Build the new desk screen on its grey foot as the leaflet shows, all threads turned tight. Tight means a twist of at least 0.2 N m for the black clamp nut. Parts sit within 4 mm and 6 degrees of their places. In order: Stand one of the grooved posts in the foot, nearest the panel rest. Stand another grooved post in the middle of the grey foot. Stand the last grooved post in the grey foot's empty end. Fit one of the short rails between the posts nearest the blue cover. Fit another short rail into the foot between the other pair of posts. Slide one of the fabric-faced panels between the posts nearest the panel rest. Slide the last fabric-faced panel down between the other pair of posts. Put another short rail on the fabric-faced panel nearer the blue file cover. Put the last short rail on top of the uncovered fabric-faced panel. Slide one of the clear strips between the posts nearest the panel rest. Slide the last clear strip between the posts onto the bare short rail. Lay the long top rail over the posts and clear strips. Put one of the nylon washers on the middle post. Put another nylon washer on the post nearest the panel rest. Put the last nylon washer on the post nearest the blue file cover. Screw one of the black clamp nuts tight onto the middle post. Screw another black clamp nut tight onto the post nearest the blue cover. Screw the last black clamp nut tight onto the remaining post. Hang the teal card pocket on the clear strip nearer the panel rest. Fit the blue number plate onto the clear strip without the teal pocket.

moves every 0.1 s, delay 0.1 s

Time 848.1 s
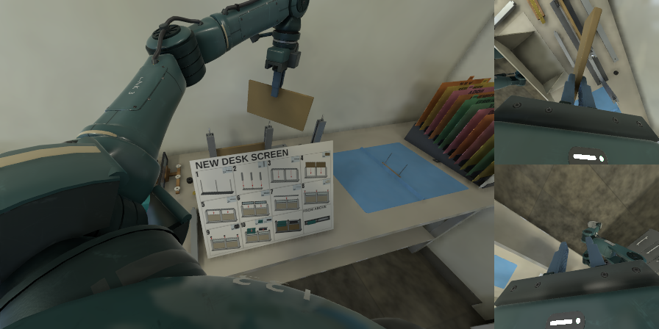C542 R612575217502600499459500409034e605541145 L524555392494600504553500585009e469521346 E541542

B506491508
B509488511
B511485514
B513482517
B515479520
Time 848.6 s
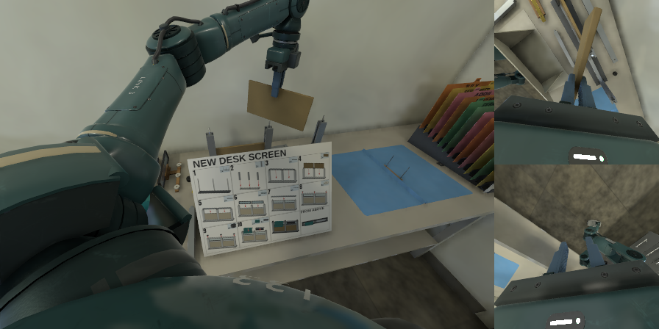C542 R612575217502600499459500409034e605541144 L524555392494600504553500585009e469521346 E541542

B517476522
B519473524
B521471526
B523470528
B524468530
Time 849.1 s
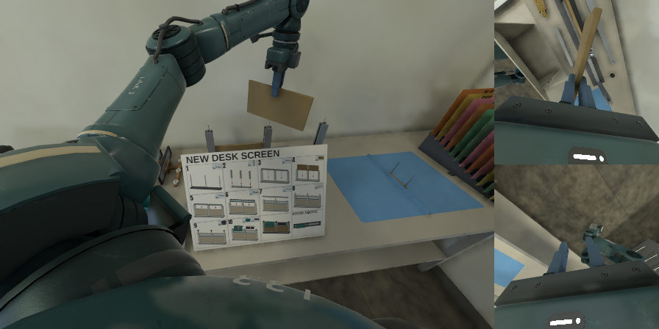C542 R612575217502600499459500409034e607541146 L523555392494600504553500585009e469521346 E541542

B525466532
B526464534
B528463534
B529461536
B529461536
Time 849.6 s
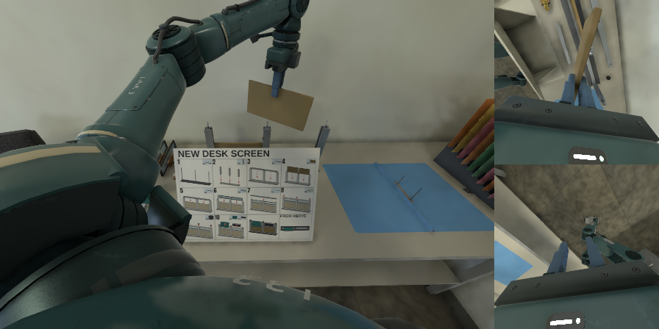C542 R612575217502600499459500409034e605541145 L524555392494600504553500585009e469521346 E541542

B530460538
B530460537
B531459538
B530459538
B530460537
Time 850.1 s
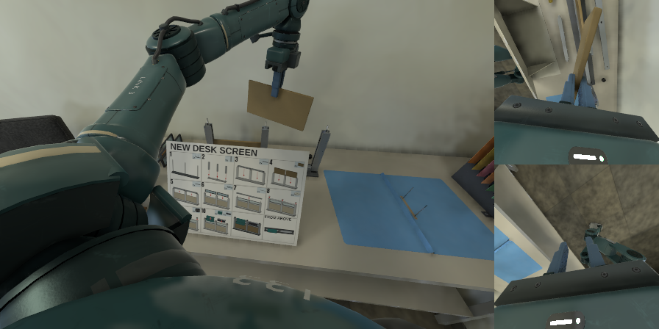C542 R612575217502600499459500409034e605541144 L523555392494600504553500585009e468521346 E541542

B529461536
B529462536
B527463535
B526465533
B525466531
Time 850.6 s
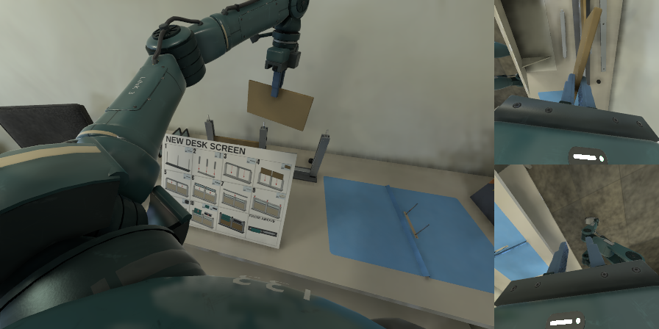C542 R612575217502600499459500409034e604541144 L523555392493600504553500585009e468521346 E541542

B524467530
B522469528
B521472526
B520474525
B518476522
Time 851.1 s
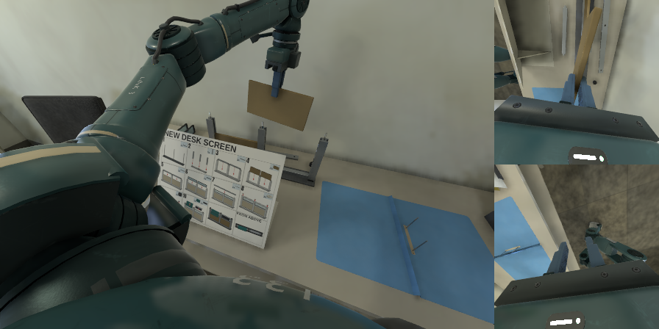C542 R612575217502600499459500409034e605541145 L523555392493600504553500585009e468521346 E541542

B515479520
B513482517
B510485514
B508487511
B506490508
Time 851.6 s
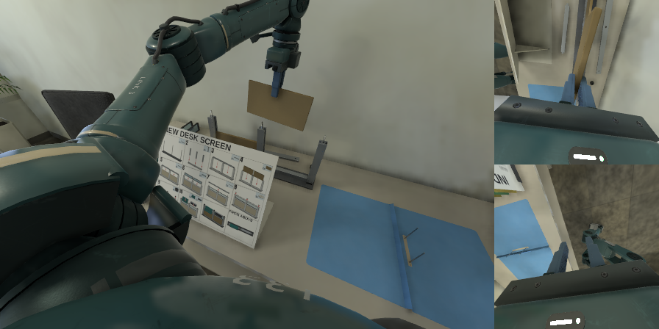C542 R612575217502600499459500409034e604541144 L523555392493600504553500585009e468521346 E541542

B505494505
hold
hold
hold
hold
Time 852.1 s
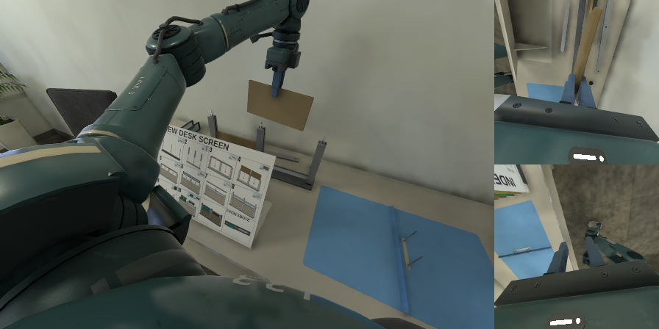C542 R612575217502600499459500409034e605541144 L523556392493600504553500585009e468521346 E541542

hold
hold
hold
L509500500500499500500
L520502500500497500500
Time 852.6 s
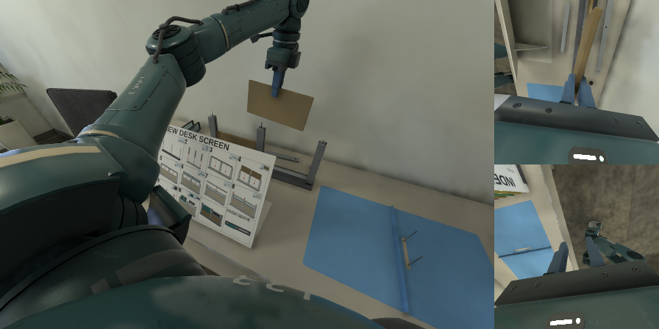C542 R612575217502600499459500409034e605541144 L524555392493600504553500585009e469521346 E541542

L534504500500495500500
L540507501500494500500
L532514500500495500500
L518521500501497500500
L506522501
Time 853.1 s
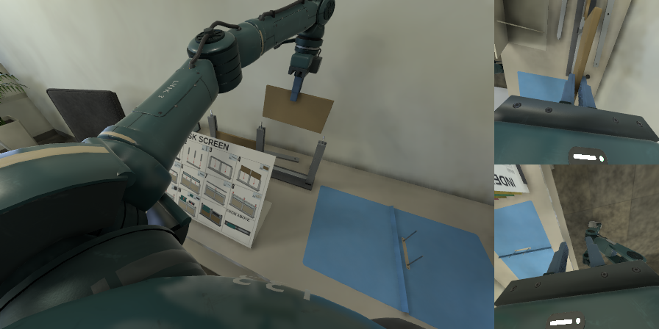C542 R612575217502600499459500409034e604541145 L539560392493600503546500589009e486522342 E541542

L502518501
L500510500
hold
hold
hold
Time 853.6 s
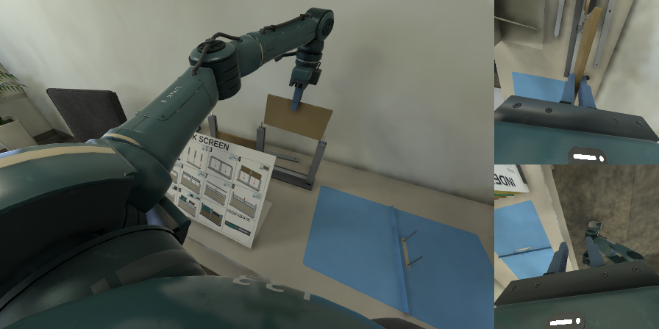C542 R612575217502600499459500409034e605541144 L540566392493600504545500589009e486526343 E541542

L499501499
L498503499
L498505499
L499505499500499500500
L501505499
L501505500
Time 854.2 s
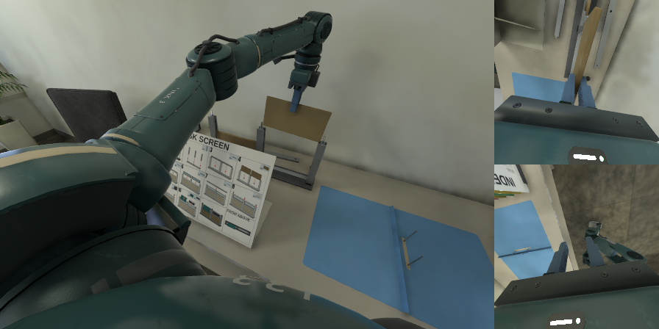C542 R612575217502600499459500409034e605541144 L540568391493600504545500589009e485527344 E541542

L502504499
L502504499
L501504499499500499500
L499505500499501498500
L499505501498501498500
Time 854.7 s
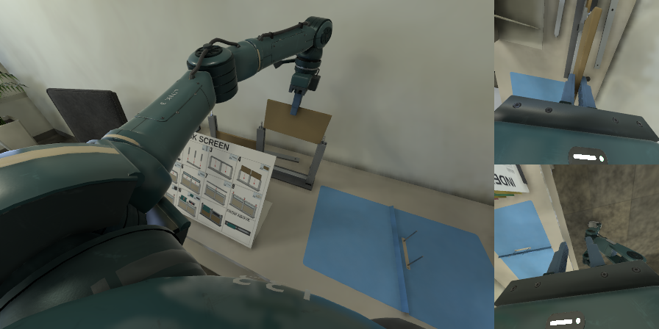C542 R612575217502600499459500409034e604541144 L540570391493600504544500590009e484528344 E541542

L499504500498500498500
L500502499499500499500
hold
L500500500
hold
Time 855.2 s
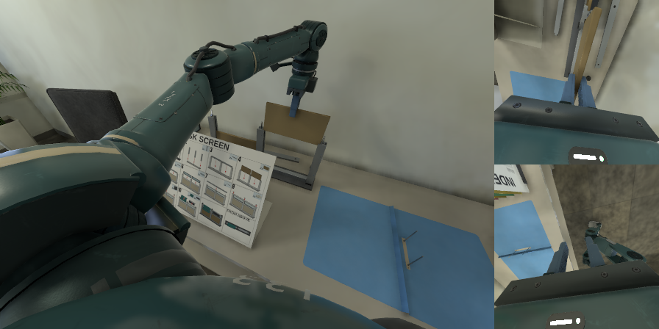C542 R612575217502600499459500409034e605541144 L540572391496600502545500589009e483529345 E541542

L500501500
L499506500499500498500
L497512501499500497500
L497520501e490507504
L498527500499500499500e492510503
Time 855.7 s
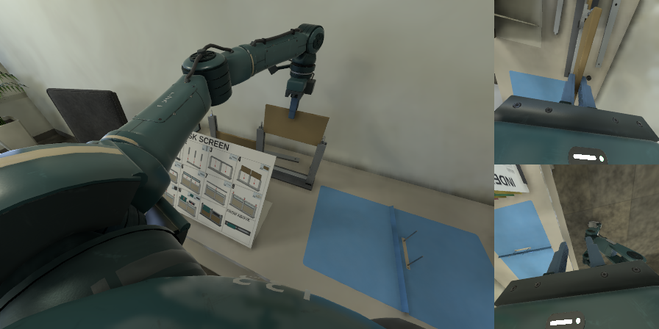C542 R612575217502600499459500409034e605541144 L539575392498600501545499589009e481530346 E541542

L499533500e496513503
L500537500
L500537500
L500537500
L499537500
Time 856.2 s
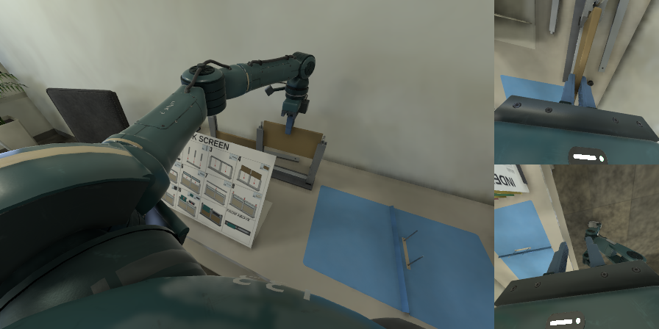C542 R612574217502600499459500409034e605541144 L539591392499600501545500589009e478537347 E541542

L499537500
L500535500
L500531499
L500522499
L500514499
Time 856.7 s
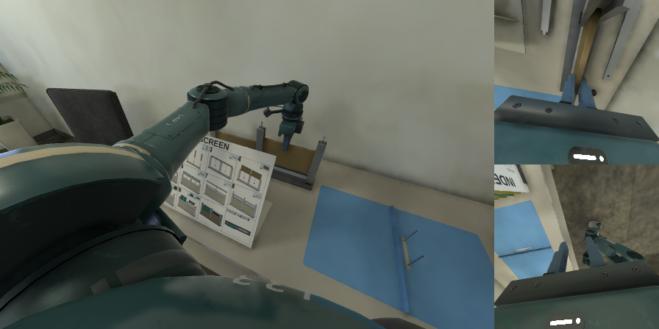C542 R612574217502600499459500409034e605541144 L539610392500600501545500589009e479546347 E541542

L500509499
L500508499
hold
hold
hold
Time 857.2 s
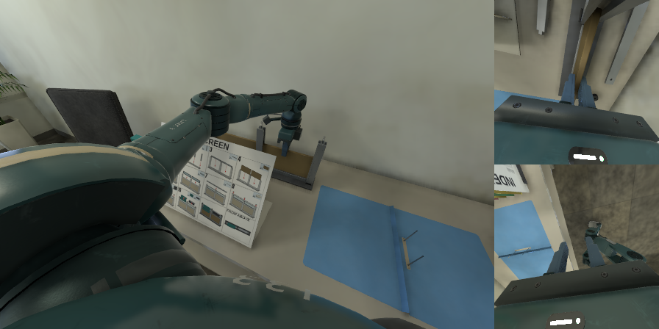C542 R612574217502600499459500409034e605541144 L539615392500600500545500589009e480549347 E541542

L500499500500500500514
hold
hold
hold
hold
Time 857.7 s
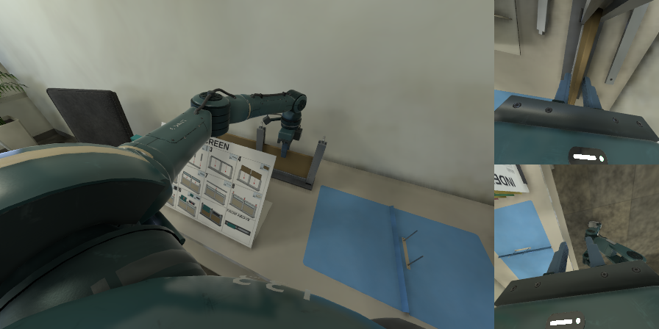C542 R612574217502600499459500409034e605541144 L539615392500600500545500589023e480549347 E541542

hold
L500491500500500500508
L500481500e499487502
L499472500
L497469499500501500500
L491468498500503500500
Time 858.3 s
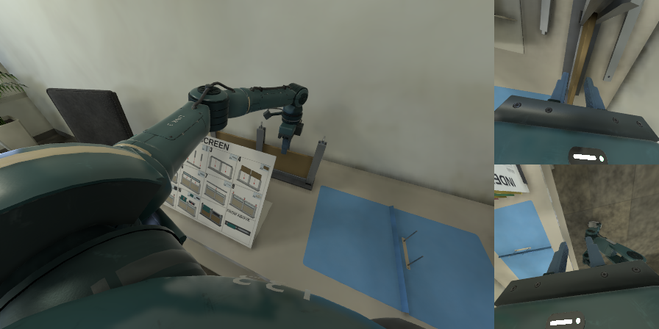C542 R612575217502600499459500409034e605541145 L539609392500600501545500589031e479545347 E541542

L481469496500506500500
L467469493500511500500
L455468491499515500500
L448467490499517500500
L447468489500517501500e446486495
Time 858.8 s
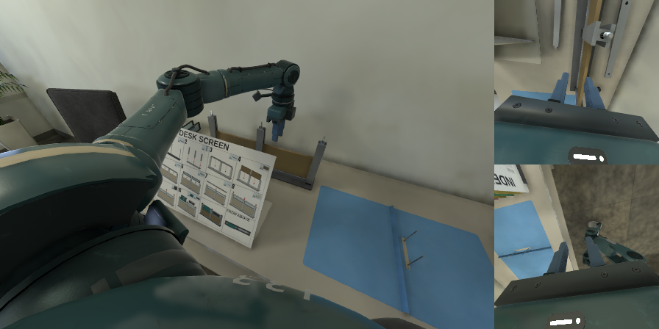C542 R612575217502600499459500409034e604541144 L526592389500600501557499582031e462538349 E541542

L447468488500517501500
L446468488499518501500
L445470488499519500500
L443472488499519500500
L442477487499519500500
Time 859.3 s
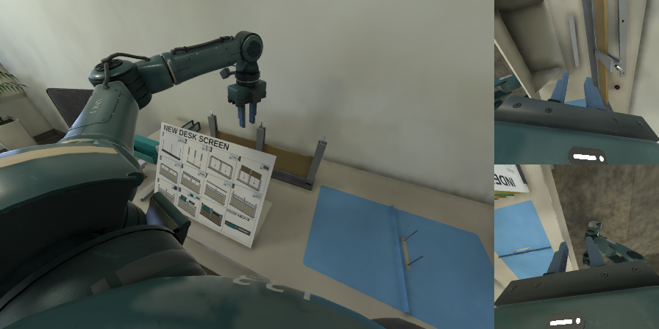C542 R612574217502600499459500409034e605541144 L498575383500600501580499560031e435533345 E541542

L440481487499520501500
L438487487500520501500
L438491487500520501500
L438498487499521501500
L438503487499521500500
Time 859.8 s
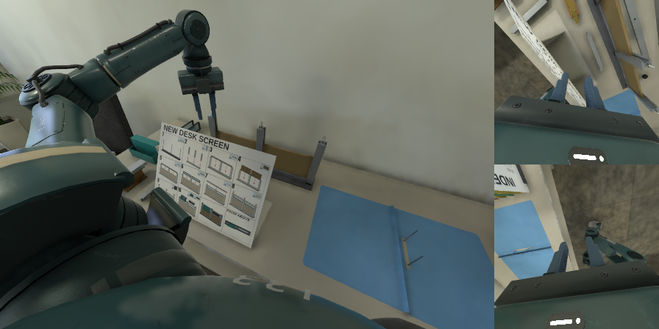C542 R612574217502600499459500409034e605541145 L467567377500600502596500529031e412537332 E541542

L437510487499521500500
L439515487500520500500
L442521488500519501500e474517461
L443526488500519501500e476509460
L447531488500519500500e478497458
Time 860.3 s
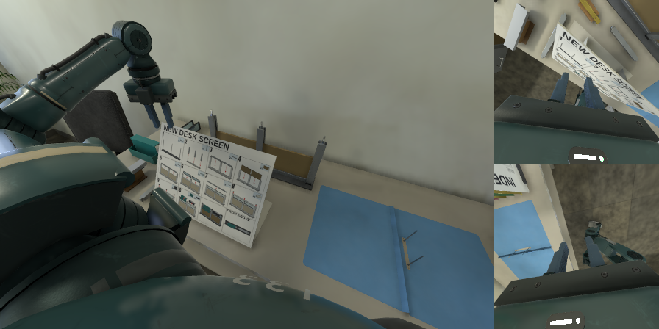C542 R612575217502600499459500409034e605541145 L436572370500600501600500493031e395546313 E541542

L448535489500517501500e481491459
L454540490500515501500e487496466
L460547492500514500500e491501472
L468553493500511500500e494504479
L475558495500508500500e497506487
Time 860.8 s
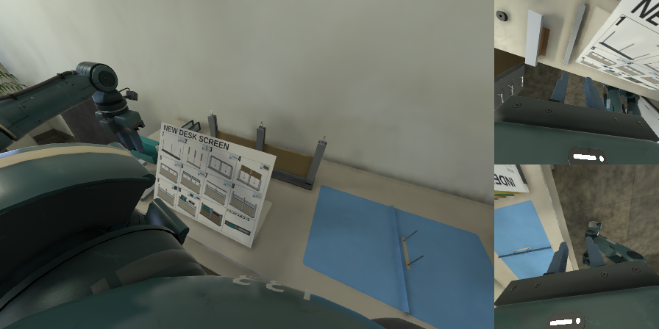C542 R612574217502600499459500409034e605541145 L411592365501600500593500464031e386545294 E541542

L484560496500506500500e499505495
L490561498e501505502
L496557499500502501500e503507509
L499549500
L500537500
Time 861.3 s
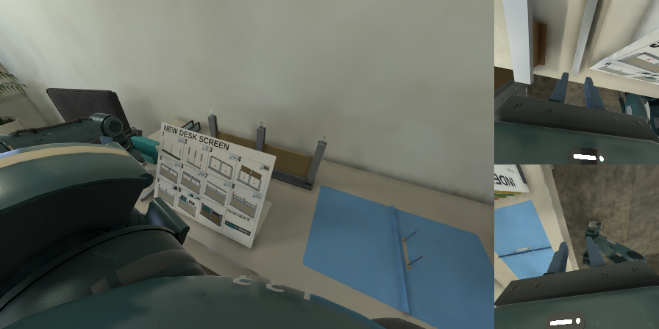C542 R612575217502600499459500409034e605541144 L403623363501600500589499455031e386548292 E541542

L500525500
L501512500
hold
hold
hold
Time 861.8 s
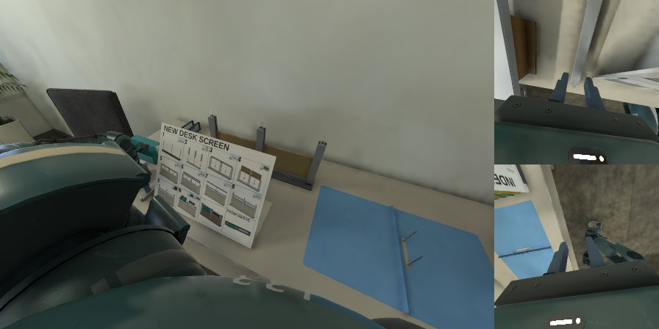C542 R612575217502600499459500409034e604541144 L403635363500600500589500455031e387549296 E541542

hold
L500506501
L500513501
L500516501
L500514501
L501513500
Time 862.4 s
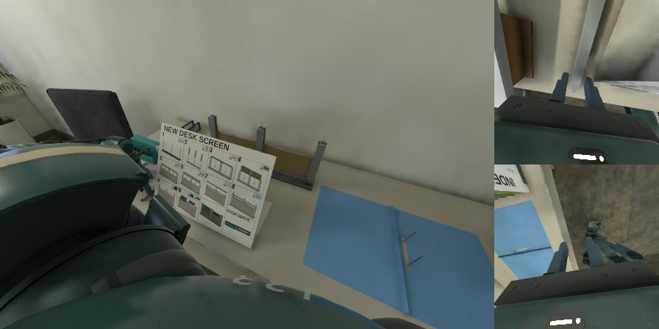C542 R612575217502600499459500409034e604541144 L403640363500600500589500455031e388549298 E541542

L500512500
L500507500
hold
hold
L500500500500499499479
hold
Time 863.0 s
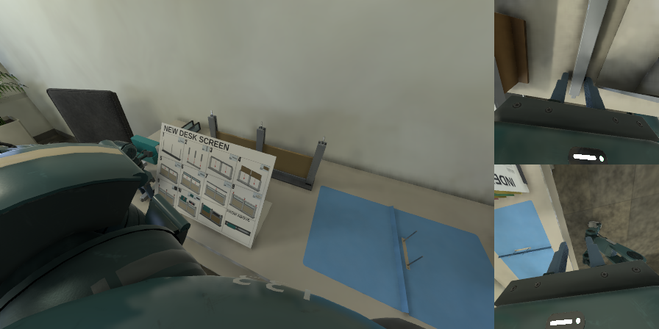C542 R612575217502600499459500409034e604541144 L403644364500600500589500455031e389549301 E541542

L500500500500500500500
hold
hold
L500500500
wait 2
L500491500501500500500e497502492
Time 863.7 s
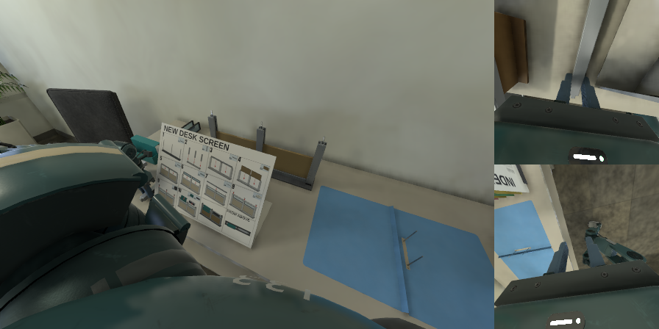C542 R612575217502600499459500409034e604541144 L403644364501600500589500455019e389550300 E541542

L499480500502500499500e495503486
L498465501503500498500e493500480
L498452501504500498500e492495475
L498443501505500498500e492493473
L498438502505500498500e494495476
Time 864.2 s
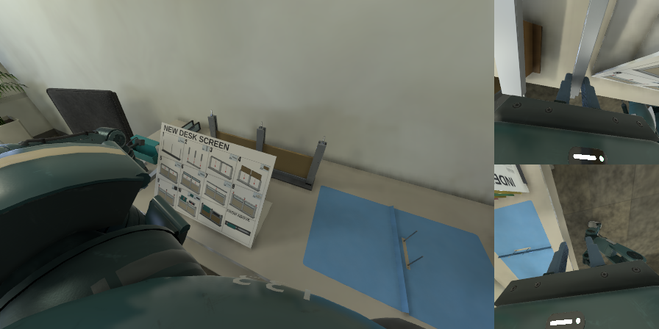C542 R612575217502600499459500409034e604541144 L402627364503600505589500455019e386549292 E541542

L497435502505500497500e496497481
L498435502505500497500
L500436503505500497500
L503436505506501498500
L509437509507504498500e501497507
